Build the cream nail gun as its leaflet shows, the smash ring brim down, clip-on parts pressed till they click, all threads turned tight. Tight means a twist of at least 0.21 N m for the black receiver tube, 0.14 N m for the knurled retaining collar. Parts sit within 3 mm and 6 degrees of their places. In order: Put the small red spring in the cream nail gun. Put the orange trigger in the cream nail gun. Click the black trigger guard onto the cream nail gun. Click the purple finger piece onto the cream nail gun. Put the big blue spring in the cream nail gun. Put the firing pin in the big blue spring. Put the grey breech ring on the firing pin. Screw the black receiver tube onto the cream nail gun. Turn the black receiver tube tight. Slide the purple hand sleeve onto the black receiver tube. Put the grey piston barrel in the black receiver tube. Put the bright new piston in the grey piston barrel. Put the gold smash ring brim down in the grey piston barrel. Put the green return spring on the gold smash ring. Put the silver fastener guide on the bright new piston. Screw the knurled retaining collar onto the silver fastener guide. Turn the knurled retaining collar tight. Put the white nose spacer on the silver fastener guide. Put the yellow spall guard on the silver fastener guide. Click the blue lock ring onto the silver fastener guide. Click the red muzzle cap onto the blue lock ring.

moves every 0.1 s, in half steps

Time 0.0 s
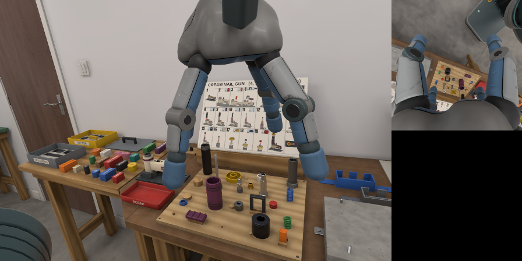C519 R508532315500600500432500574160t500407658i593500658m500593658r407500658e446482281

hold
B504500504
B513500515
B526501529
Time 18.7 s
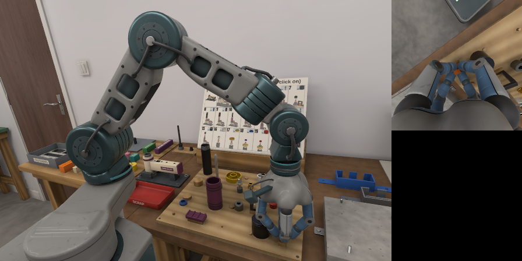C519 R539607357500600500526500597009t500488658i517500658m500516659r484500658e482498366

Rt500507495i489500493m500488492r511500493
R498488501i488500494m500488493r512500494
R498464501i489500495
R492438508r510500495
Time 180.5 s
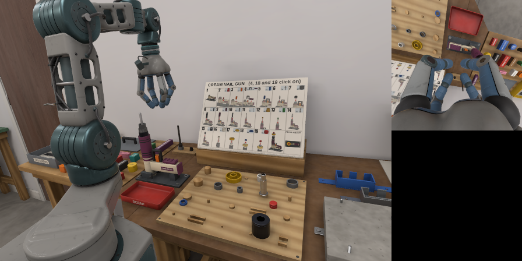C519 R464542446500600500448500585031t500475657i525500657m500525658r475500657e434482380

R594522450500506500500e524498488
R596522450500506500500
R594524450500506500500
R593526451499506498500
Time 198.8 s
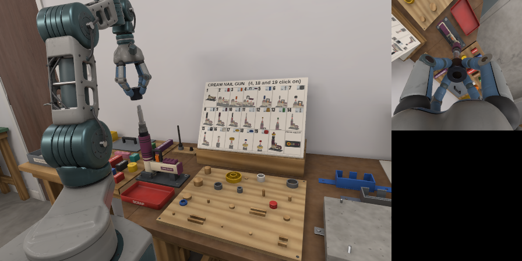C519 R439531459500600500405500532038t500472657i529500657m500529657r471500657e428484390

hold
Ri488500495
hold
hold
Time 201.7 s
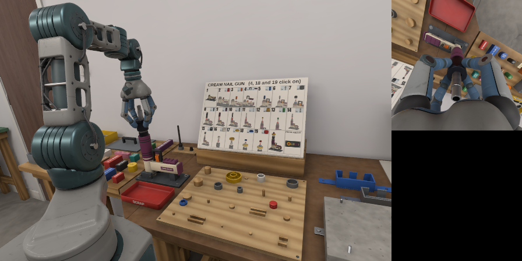C519 R439561459500600500438500578038t500472658i529500657m500529657r471500657e425484389

R501504502500608500500
R501504502500608500500
R501504502500608500500
R501504502500608500500
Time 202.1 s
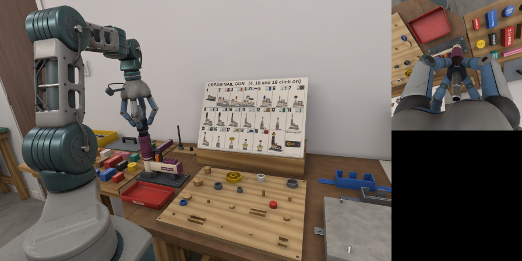C519 R439561459500600500511500599038t500472658i528500657m500529657r471500657e422485390

R501504502500606500500
R501504502500606500500
R501504502500608500500
R501504502502608499500
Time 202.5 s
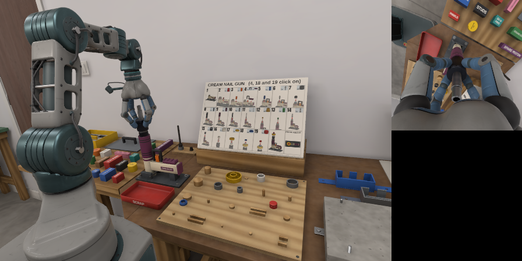C519 R439561459500600499577500564038t500472658i528500657m500529657r471500657e421486390

R502504501502606499500
R502502499500606500500
R502504501500608500500
R502504499500608500500
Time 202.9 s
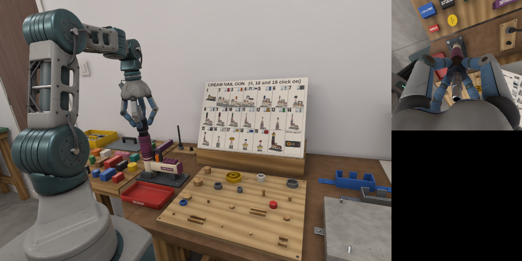C519 R439561459500600500600500492038t500472658i528500657m500529657r471500657e420486390

R502502499500608500500
R500502500500606500500t500509497m499487495
R500502500500606500500m499487495e488508503
R500504500500608500500t500506498i491500497m499490497r509500497
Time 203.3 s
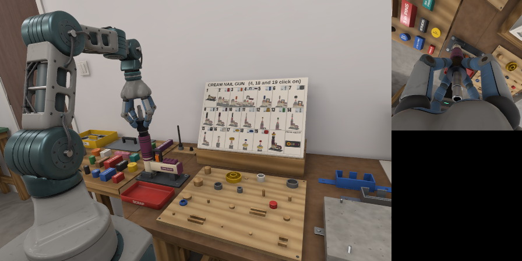C519 R439561459500600500566501425038t500472658i528500657m500529657r471500657e419487390

R500504500500608500500t500502499i497500499m500497499r503500499
R502504499500600500500t500499500i501500500m500501500r499500500
R500504500498564501500t500497500i503500500m500503500r497500500
R500504500498518501500t500495500i505500500m500505500r495500500
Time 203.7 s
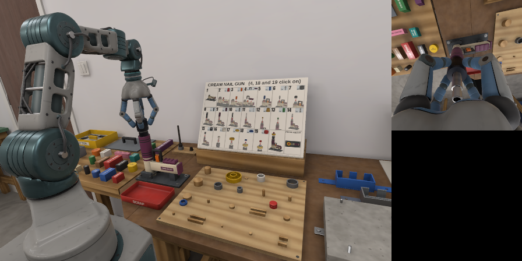C519 R439561459499600500515500401043t500470658i531500657m500532658r469500657e418488390

R500502500500462500500t500492500i507500500m500507500r493500500
R500498500500418500500t500495499i504500500m500504500r497500500
R500498500500398500500m500501500r499500500
R502500499500394500500
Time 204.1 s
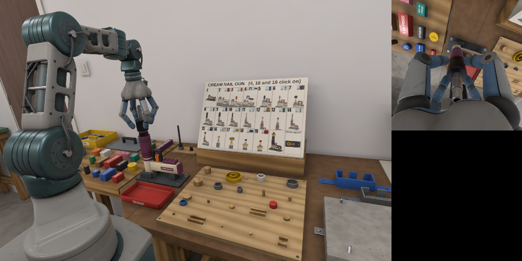C519 R439561459500600500567500425053t500464657i536500657m500536658r464500657e419487391

R500500500500394500500t500501500
R500500500500394500500
R500500500500394500500
R502500499500394500500e499500498
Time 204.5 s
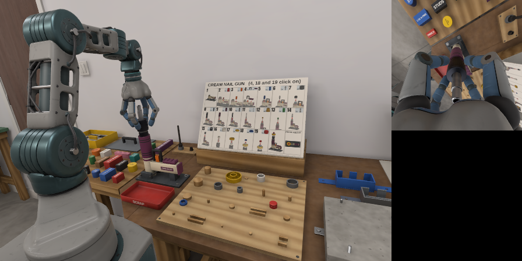C519 R439561459500600500600500494052t500465657i536500657m500536658r464500657e420486390

R499500498500394500500
R500500500500394500500
R502500499500394500500
R502500499500394500500
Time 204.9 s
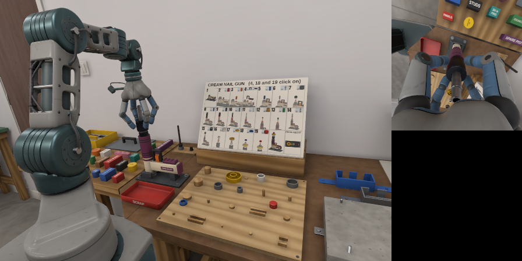C519 R439561459500600500575500566052t500465657i536500657m500536658r464500657e420486390

R498500501500394500500
R499500502500394500500
R502500499498394501500
R502500499498394501500
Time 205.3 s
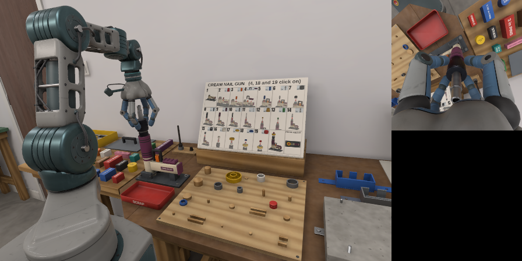C519 R439561459500600500507500600052t500465657i536500657m500536658r464500657e423485390

R500500500500394500500e502498499
R500500500500394500500
R498500499500394500500
R500500500500394500500
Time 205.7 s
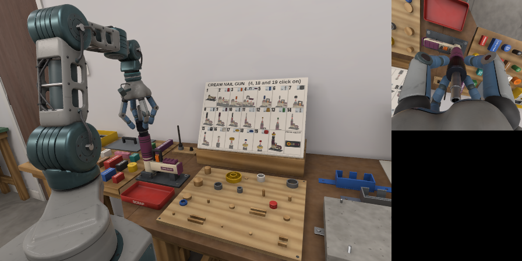C519 R439562459500600500435500576052t500465657i536500657m500536658r464500657e424485390

R502500499500394500500
R500500500500394500500
R500500500500394500500
R500498500500396500500
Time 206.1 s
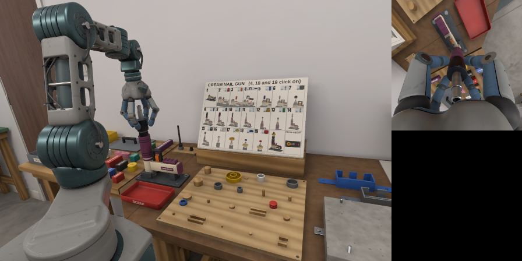C519 R439561459500600500400500509052t500465657i536500657m500536658r464500657e427484389

R500500500500396500500e508500498
R500500500500394500500t500505500i495500500m500495500r505500500
R500500500500394500500
R502500499500402500500t500505500m500495500r505500500
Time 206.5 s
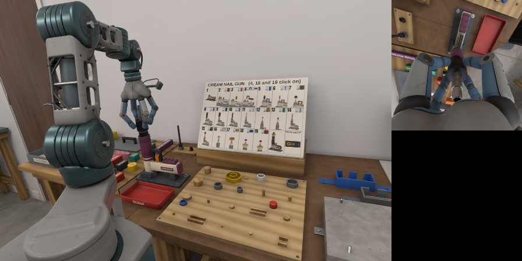C519 R439562459500600500422500437044t500469657i532500657m500532658r468500657e429484389

R502500499500438500500t500505500i495500500m500495500r505500500
R500500500500476500500t500505500i495500500m500499500r505500500
Rt500501500i499500500m500498499r501500500
Rt500503498i495500498m500493497r505500498
Rt500506497i490500496m500487495r510500496
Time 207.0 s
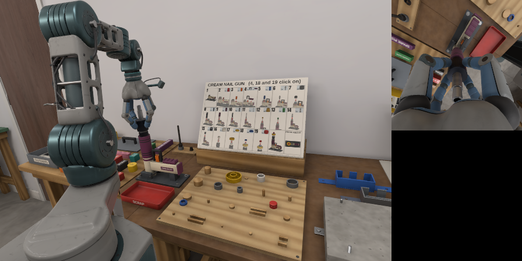C519 R439561459500600500436500424041t500471658i530500658m500531658r470500658e431484389

R500500500500524500500t500511495i484500493m500482493r516500493
R500500500500564500500t500513494i479500490m500478490r521500490
R500498500500594500500m500478490
R500498500502604499500
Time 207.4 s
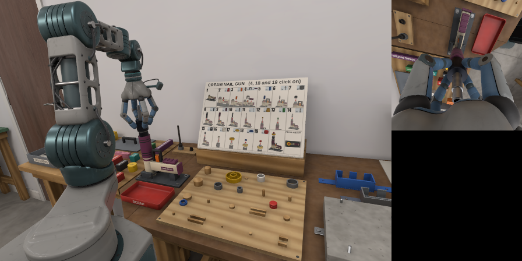C519 R440562459500600500411500454038t500472656i529500657m500530657r472500657e430484389

R498498501502606499500e479502499
R498498501500608500500
R498498501500606500500
R498498501500606500500
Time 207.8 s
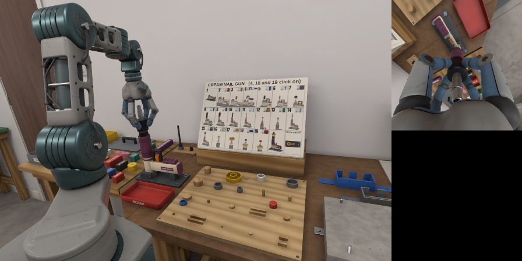C519 R440562459500600500405500530038t500472656i529500657m500530657r472500657e426484389

R498498501500606500500
R499498502500606500500
R499498502500606500500
R499498502500606500500
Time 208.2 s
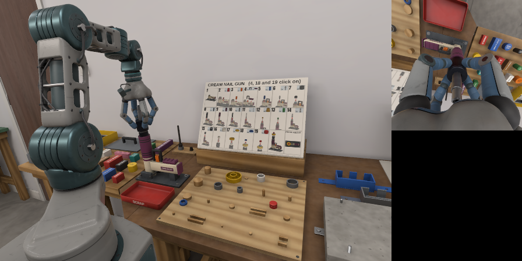C519 R439562459500600500454500589038t500472656i529500657m500529657r472500657e424485389

R501498502500606500500
R501498502500606500500e485504504
R501498502500606500500
R501498502499606498500
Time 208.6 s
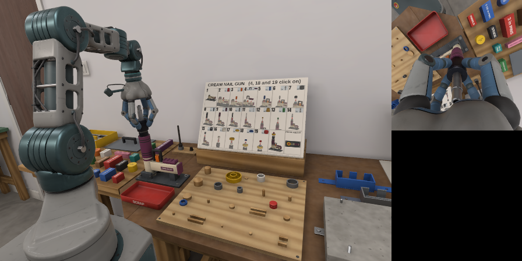C519 R439562459500600500529500596038t500472656i529500657m500529657r472500657e422485390

R501498502500606500500
R501498502502606499500
R501498502502606499500
R501498502500606500500
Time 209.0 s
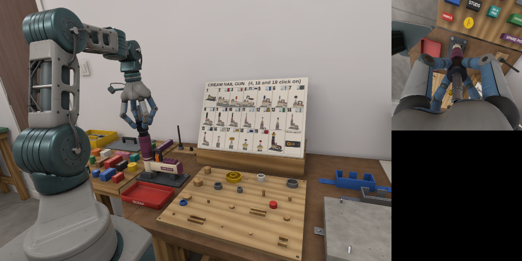C519 R439562459500600500588500548038t500472656i529500657m500529657r472500657e420486390

R501498502500606500500
R502498501500606500500
R502498501500606500500
R502498501500606500500
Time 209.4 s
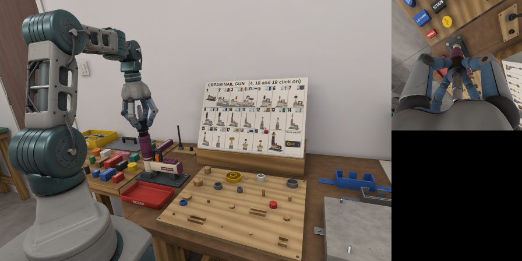C519 R439562459500600500596500473038t500472656i529500657m500530657r471500657e419487390

R502498499500606500500
R502498499500606500500
R502498499500606500500t500506498i490500496m500489496r511500496
R502498499500606500500t500499500i499500500m500499500r499500500e490508501
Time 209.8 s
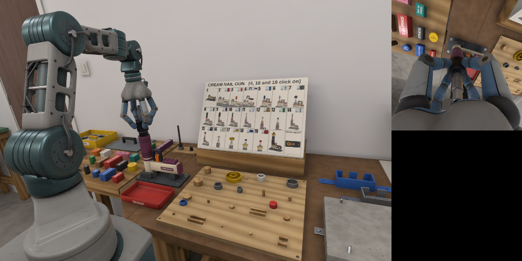C519 R439562459500600500549500413038t500472656i529500657m500530657r471500657e419487391

R502498499500584500500t500498500i502500500m500502500r498500500
R499498498502542499500t500496500i504500500m500504500r496500500
R500500500500488500500i504500500
R500500500500436500500i503500500
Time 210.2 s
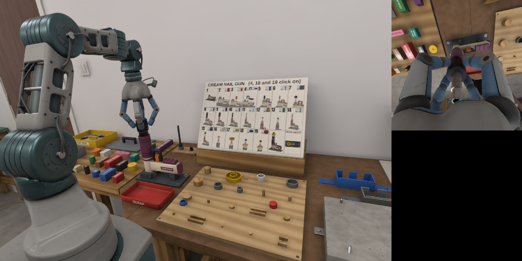C519 R439562459500600500519500402046t500468657i532500657m500533658r467500657e418488391

R500500500500404500500t500498500i502500500m500502500r498500500
R500500500500394500500t500498500i502500500r498500500
R500500500500392500500t500498501
R500500500500394500500t500498501
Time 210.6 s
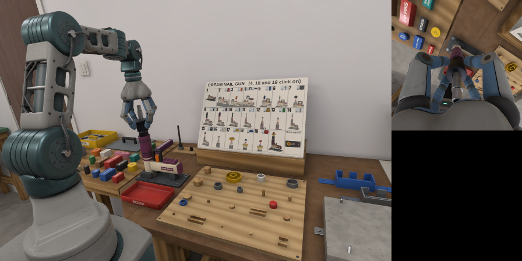C519 R439562459500600500580500440050t500466657i535500657m500535658r465500657e419487391

R500500500500394500500
R499500498500394500500
R500500500500394500500
R502500499500394500500
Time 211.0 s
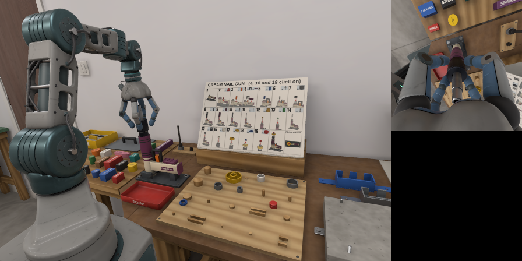C519 R439562459500600500599500513051t500465658i535500657m500535658r465500657e420486390

R502500499500394500500
R500500500500394500500e502502501
R500500500500394500500
R498500501500394500500
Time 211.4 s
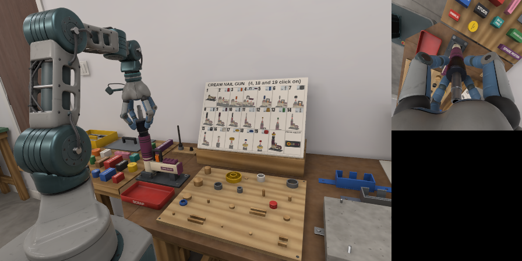C519 R439562459500600500561500579051t500465658i535500657m500535658r465500657e421486390

R502500499500394500500
R502500499500394500500
R500500500499394498500
R500500500499394498500
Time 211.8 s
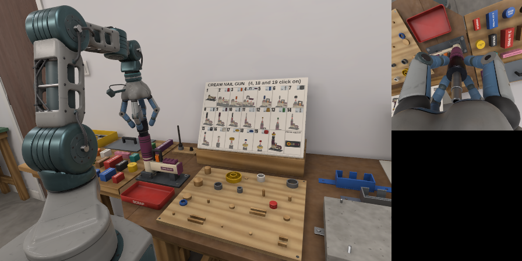C519 R439562459500600501488500599051t500465658i535500657m500535658r465500657e423485389

R500500500498394501500
R500498500498394501500
R500500500500396500500e504498499
R500500500500396500500
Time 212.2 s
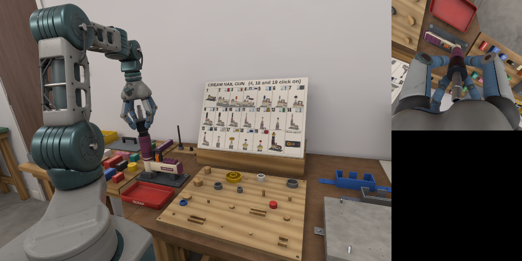C519 R440562459500600500422500562051t500465658i535500657m500535658r465500657e425484389

R499500498500394500500
R500500500500394500500
R500498500500394500500
R500500500500394500500
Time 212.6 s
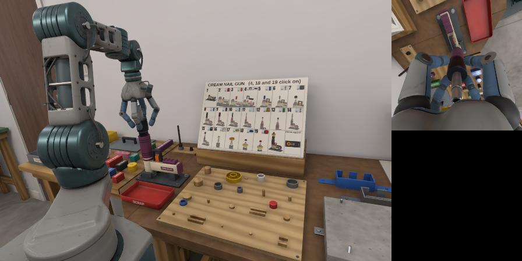C519 R439562459500600500401500490051t500465658i535500657m500535658r465500657e427484389

R500500500500394500500t500506500i496500500m500495500r505500500
R500500500500394500500
R500500500500418500500t500506500i496500500m500495500r505500500e506500498
R502500499500460500500t500506500i496500500m500495500r505500500
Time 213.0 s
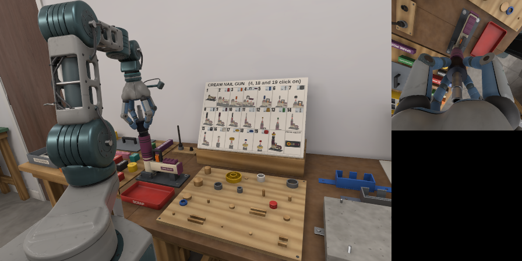C519 R439562459500600500432500427042t500470658i532500657m500531658r469500657e430484389

Rt500503500i496500500m500499500r505500500
Rt500500499i496500500r499500500
R500500500500500500500t500505498i496500499m500493498r505500498
Rt500511496i488500495m500484494r514500494
R500500500500506500500t500513495i486500494m500482493r517500493
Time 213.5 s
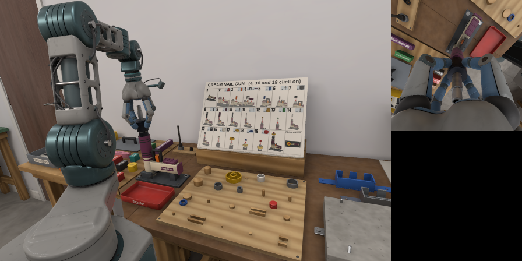C519 R439562459500600500435500424038t500472658i529500657m500530658r471500657e430484389

R500500500500542500500i486500494
R500500500500582500500t500511496r515500494
R500498500500604500500i485500494m500482493r516500494
R498498501502606499500t500513494i483500492m500480491r518500492
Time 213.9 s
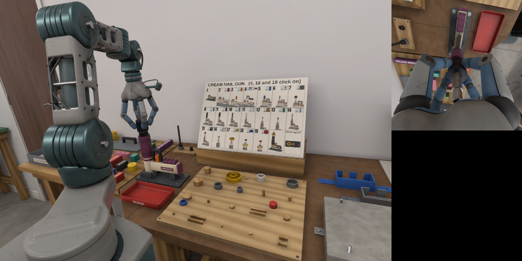C519 R440562459500600500407500464038t500473658i529500657m500529658r472500657e429484389

R498500501502606499500t500514494i481500491m500478490r520500491
R500500500500606500500t500515494i480500491r521500491
R498498501500606500500r521500490
R498498501500606500500m500478490
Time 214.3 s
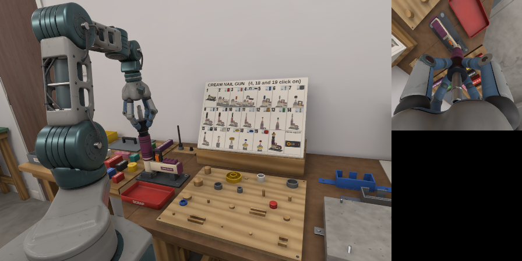C519 R440562459500600500408500539037t500473657i528500657m500529658r472500657e426484389

R498498501500606500500e483504505
R499498502500606500500
R499498502500606500500
R501498502500606500500
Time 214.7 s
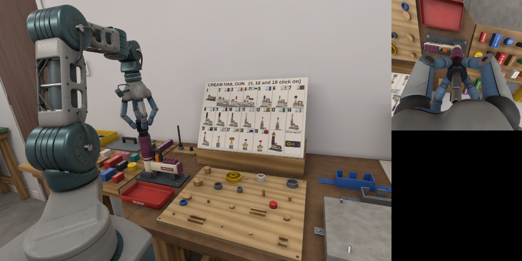C519 R439562459500600500462500593037t500473657i528500657m500529658r472500657e423485390

R501498502500606500500
R501498502502606499500
R501498502502606499500
R501498502500606500500
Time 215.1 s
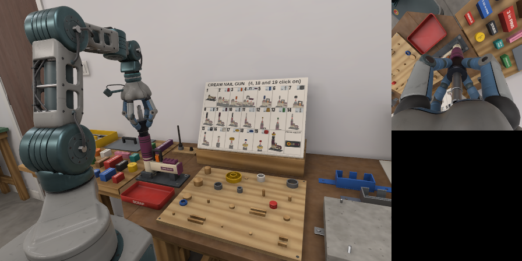C519 R439562459500600500538500593037t500473657i528500657m500529658r472500657e422485390

R501498502500606500500
R501498502500606500500
R501498502502606499500
R501498502502606499500
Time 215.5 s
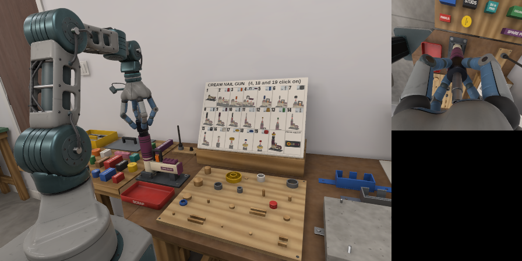C519 R439562459500600500592500539037t500473657i528500657m500529658r472500657e420486390

R502498501500606500500e488508503
R502498501500606500500
R502498501502606499500
R502498499502606499500
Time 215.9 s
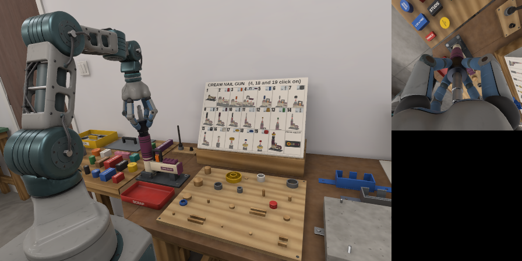C519 R439562459500600500593500464037t500473657i528500657m500529658r472500657e419487391

R502498499500606500500
R502498499500606500500t500511496i485500494m499483493r516500494
R502498499500608500500t500504499i495500498m500494498r505500498
R502498499500600500500t500499500i501500500m500501500r499500500
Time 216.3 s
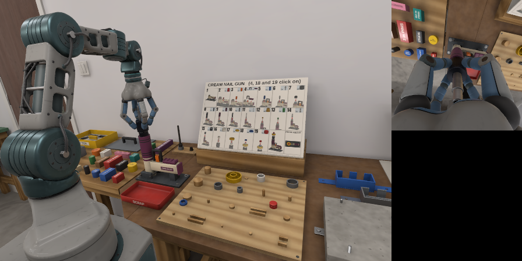C519 R439562459500600500541500409038t500472658i529500657m500529658r471500657e418488391

R500500500500562500500t500497500i503500500m500503500r497500500
R500500500500516500500t500495500i505500500m500505500r496500500
R500500500500460500500t500493500i507500500m500506500r494500500
R500500500500418500500i504500500m500504500r496500500
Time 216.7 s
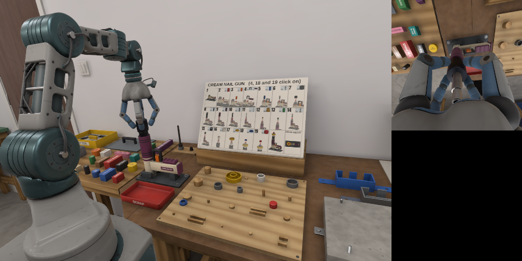C519 R439562459500600500526500403048t500467658i534500657m500534658r467500658e418488391

R499500498500398500500t500498499m500501499
R499500498500394500500
R500500500500394500500
R502500501500394500500e501500502
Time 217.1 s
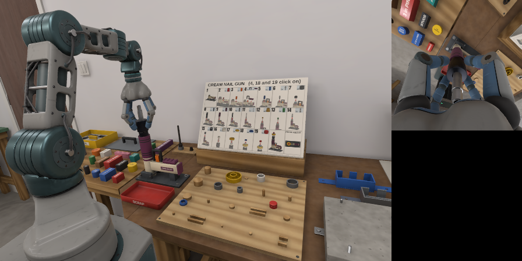C519 R439562459500600500585500448051t500465657i536500657m500535657r465500658e419487390

R500500500500394500500
R499500498500394500500
R502498499500394500500
R500500500500394500500
